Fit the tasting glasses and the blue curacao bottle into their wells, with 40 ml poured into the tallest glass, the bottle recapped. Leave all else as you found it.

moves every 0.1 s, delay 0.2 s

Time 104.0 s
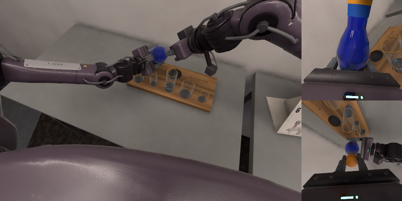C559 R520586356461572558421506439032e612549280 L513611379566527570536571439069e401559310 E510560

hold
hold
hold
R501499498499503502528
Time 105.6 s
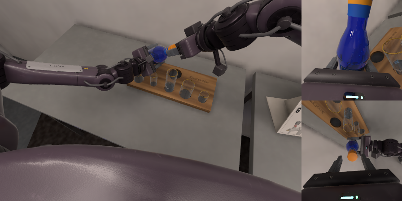C559 R526577349462571559419505442060e616546275 L513611379565524572539570441069e401560310 E510560

R521473511 L512495500492508498500
R514482509 L516494500490510498500
R507490505 L517493500488512498500
L517492498488513498500
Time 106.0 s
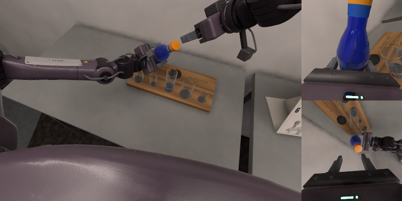C559 R534566352461571558419504441060e618541272 L519610380573530561534562429069e402557312 E510560

R500498498 L517493498488512498500
L518495498488512497500
L517499498488512497500
L516501498488513498500
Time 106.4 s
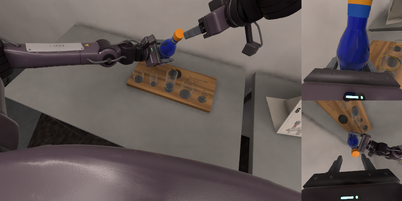C559 R535565353462571559419504441060e618541272 L528608379586537535518542411069e407554315 E510560

L516503499488513498500
L515504499488512497500
L515506497487512497500
L515508497488512498500
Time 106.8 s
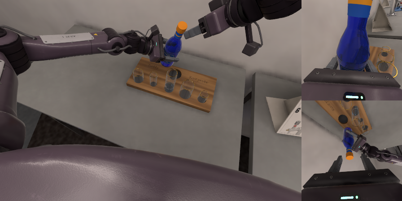C559 R535565353462571559419504441060e618541272 L535610379592539510501523403069e416556320 E510560

L514509498489512498500
R500499498500500501500 L513510498489511498500
L511513498490509498500
L508516498493507498500
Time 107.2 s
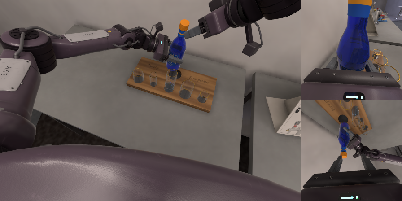C559 R535565353461571559419504441060e618541271 L541615378593536489485507401069e431560324 E510560

L503518497497504499500
L500516497
L499510498500500500500
hold
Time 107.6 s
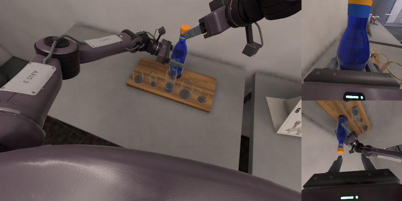C559 R535565353461571558419504441060e618541271 L543623378592533480478500402069e441566323 E510560

hold
hold
hold
hold
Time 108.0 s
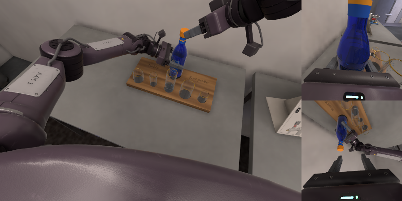C559 R535565353461571558419504441060e618541271 L543624378592533480478500402069e442567323 E510560

hold
R498499499 L497497498
R497499499
R498499498
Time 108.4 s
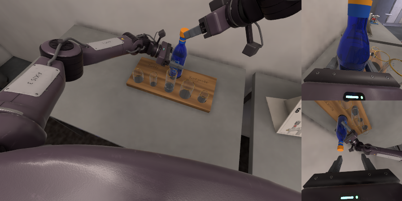C559 R535565353461571558419504441060e618541271 L543624378592533480478500402069e442567323 E510560

hold
hold
hold
hold
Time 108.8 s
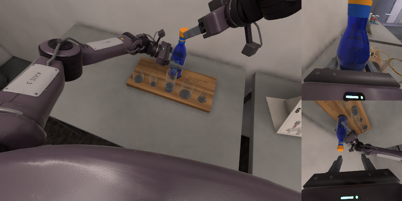C559 R535565353461571558419504441060e618541271 L543624378592533480478500402069e442567323 E510560

hold
hold
hold
hold
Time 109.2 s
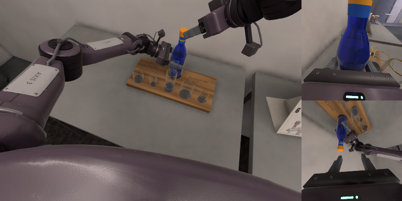C559 R535565353461571558419504441060e618541271 L543624378592533480478500402069e442567323 E510560

hold
hold
L499499498
L499501498500500499500
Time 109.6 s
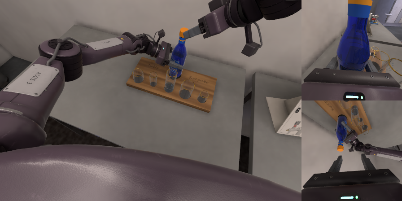C559 R535565353461571558419504441060e618541271 L543624378592533480478500402069e442567323 E510560

L499503498
L499504498
L499504498
L499503498
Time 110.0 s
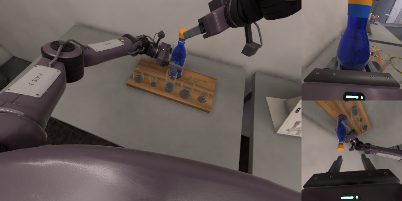C559 R535565353461571558419504441060e618541271 L543626378592533480478500402069e443568323 E510560

L499503498
L499503498
L499503498
L499501498
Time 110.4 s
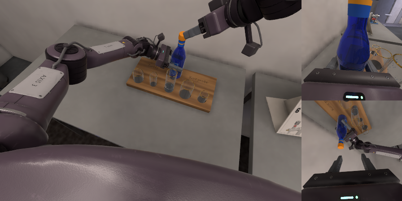C559 R535565353461571558419504441060e617541271 L543629378592533480478500402069e444570323 E510560

L499500498
hold
hold
hold
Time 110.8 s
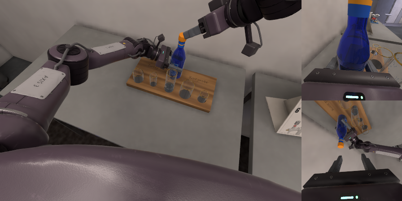C559 R535565353461571559419504441060e618541272 L543629378592533480478500402069e445570323 E510560

hold
L499498498500500500500
hold
hold
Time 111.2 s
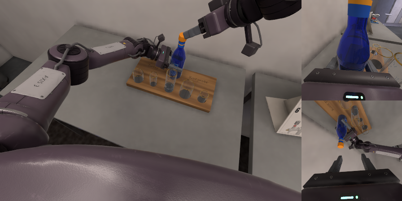C559 R535565353461571558419504441060e617541272 L543629378592533480478500402069e445570323 E510560

hold
L499498498500500500500
hold
hold
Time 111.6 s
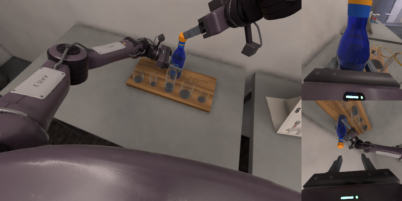C559 R535565353461571558419504441060e617541272 L543629378592533479478500402069e445570323 E510560

hold
L499498498500500500531
hold
hold
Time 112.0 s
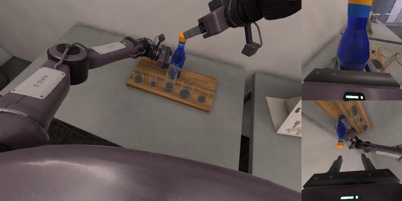C559 R535565353461571558419504441060e617541272 L543629378592533479478500402069e445570323 E510560

hold
hold
hold
hold
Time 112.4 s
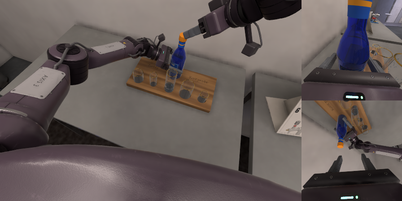C559 R535565353461571559419504441060e618541272 L543629378592533479478500402100e445570323 E510560

hold
L491497500500500499500
L481494502
L470489504
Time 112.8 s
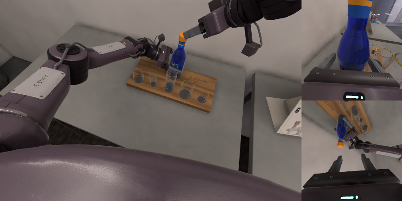C559 R535565353461571558419504441060e617541272 L540628379592533479478500402100e444570323 E510560

L463484505
L459481506
L460479506
L463477505
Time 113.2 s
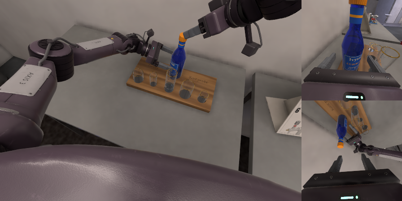C559 R535565353461571558419504441060e618541272 L525621382592533480479500402100e433565323 E510560

L467476505
L475480503
L483486502
L492492500
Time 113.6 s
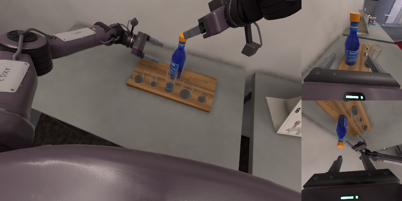C559 R535565353461571558419504441060e618541272 L512612385592533480478500402100e423558322 E510560

hold
hold
hold
hold
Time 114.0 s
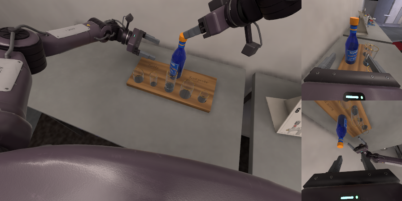C559 R535565353461571558419504441060e618541272 L511611385592533479478500402100e422557322 E510560

hold
hold
L501500498
hold
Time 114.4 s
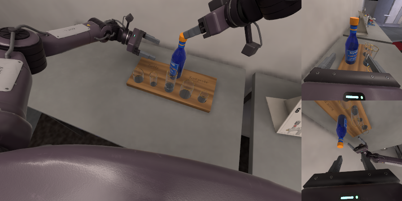C559 R535565353461571558419504441060e618541272 L511611385592533479478500402100e422557322 E510560

hold
hold
hold
hold
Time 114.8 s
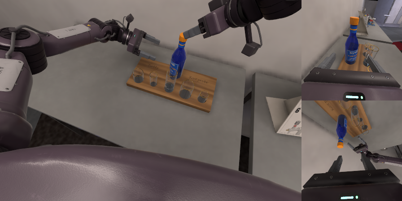C559 R535565353461571558419504441060e618541272 L511612385592533479478500402100e422558322 E510560

hold
hold
hold
hold
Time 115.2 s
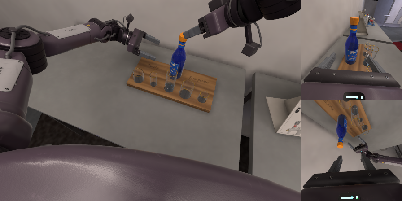C559 R535565353461571558419504441060e618541272 L511612385592533479478500402100e422558322 E510560

hold
hold
hold
hold
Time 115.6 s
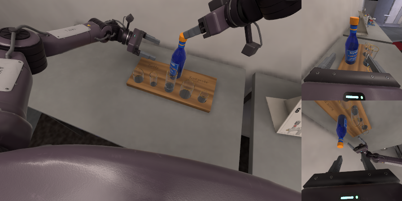C559 R535565353461571558419504441060e618541272 L511612385592533479478500402100e422558322 E510560

hold
hold
hold
hold
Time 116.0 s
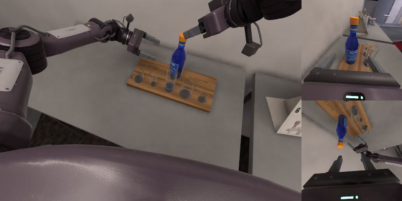C559 R535565353461571558419504441060e618541272 L511612385592533479478500402100e422558322 E510560

done
